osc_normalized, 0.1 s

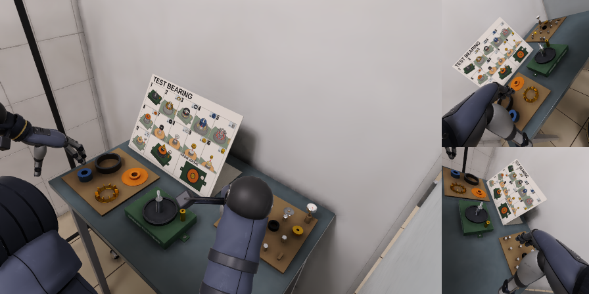R 370 -422 1033, 0 -1 -100, 94 34 0, 96, tips 15 -12 123, 21 106 124, 4 106 125, -13 107 122, -28 104 102. L 418 93 982, 0 0 -100, -76 64 0, 96, tips 15 12 123, 21 -106 124, 4 -106 125, -13 -107 122, -28 -104 102. Base. Camera -34 -509 1568, 76 22 -62, 33 -94 6

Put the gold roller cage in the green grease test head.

[0.000, 0.000, 0.000, 0.000, 0.000, 0.000, -1.00, 0.000, 0.000, 0.000, 0.000, 0.000, 0.000, 0.000, 0.000, 0.000, 0.000, 0.000, 0.000, 0.000, 0.000, 0.000, 0.000, 0.000, 0.000, 0.000, 0.000, 0.000, -1.00, 0.000, 0.000, 0.000, 0.000, 0.000, 0.000, 0.000, 0.000, 0.000, 0.000, 0.000, 0.000, 0.000, 0.000, 0.000, 0.073, -0.001, -0.070]
